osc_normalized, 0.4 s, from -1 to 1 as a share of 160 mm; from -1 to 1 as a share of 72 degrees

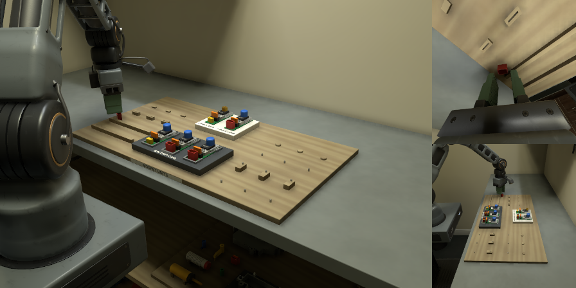R 449 272 51, 0 0 -100, -57 -82 0, 27. Base. Camera -215 -549 426, 72 54 -43, 59 -81 -2

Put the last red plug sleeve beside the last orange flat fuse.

[-0.001, 0.002, -0.013, 0.000, 0.000, 0.000, 0.43, 0.000, 0.000, 0.000]
